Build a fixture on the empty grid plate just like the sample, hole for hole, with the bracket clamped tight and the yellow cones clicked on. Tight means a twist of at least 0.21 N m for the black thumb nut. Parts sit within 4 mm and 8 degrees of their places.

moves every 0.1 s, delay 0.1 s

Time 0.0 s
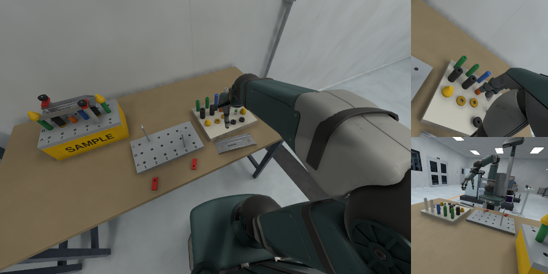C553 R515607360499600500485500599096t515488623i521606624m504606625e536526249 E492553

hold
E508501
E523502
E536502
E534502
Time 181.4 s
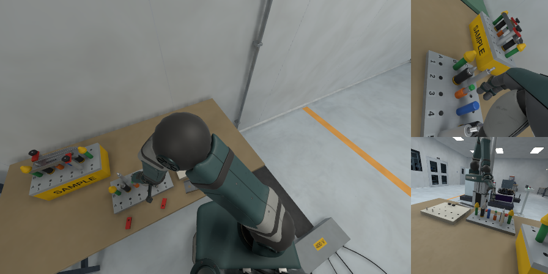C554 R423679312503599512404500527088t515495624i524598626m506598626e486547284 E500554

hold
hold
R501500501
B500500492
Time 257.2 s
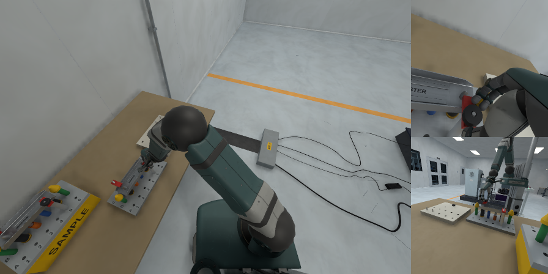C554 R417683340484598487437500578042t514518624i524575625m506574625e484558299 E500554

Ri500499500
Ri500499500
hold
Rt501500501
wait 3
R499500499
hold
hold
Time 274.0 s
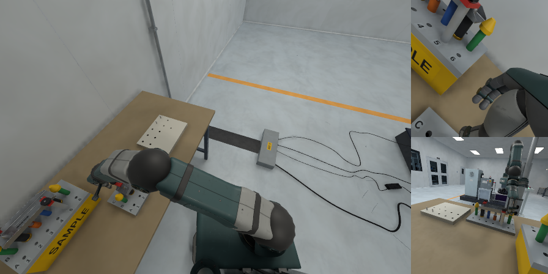C554 R369683310500600500405500531039t517520624i524575626m506574625e464576283 E500554

R504501496t498499500
R515501490500499500500
R524499490
R524499500500501500500
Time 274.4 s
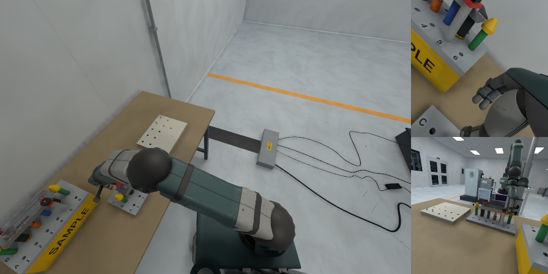C554 R374683307500600500405500530040t515520625i524575626m506574625e466571282 E500554

R519500515500503500500
R516500529500505500500
R514501536500507499500m499496500
R509501535499506499500i500499500m498491499
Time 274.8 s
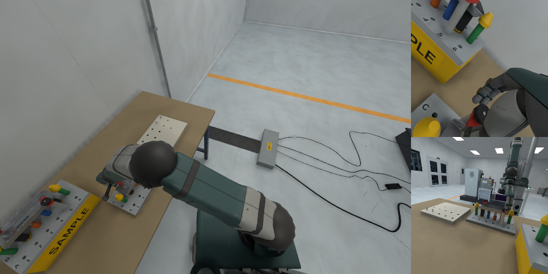C554 R381683314499600501406499535046t515519625i525579626m507581626e470569287 E500554

R499501528500504499500i498492499
R482500516500501500500m500499500
R474500502500499500500i500499500
R481499484500496500500
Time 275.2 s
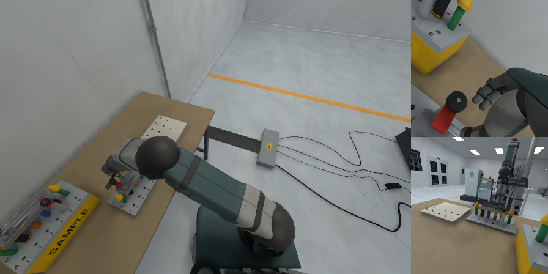C554 R377683323500600500408500539039t515519625i523574625m506574625e467575289 E500554

R488499472500495501500
R488499467500494501500
R490499467500495501500t509504500
R504500474500497500500t510510500
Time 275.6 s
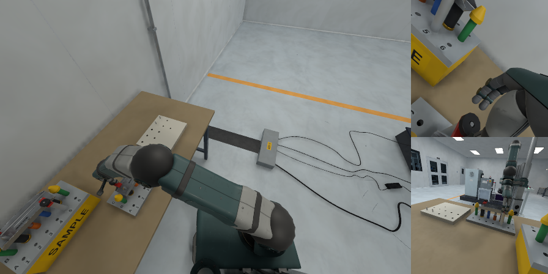C554 R371683312500600500405500532047t511512625i524574625m506574625e464575284 E500554

R520500485t503505500
R524499500500501500500t500501500
R520499514500503500500t498499500
R516501527500506500500
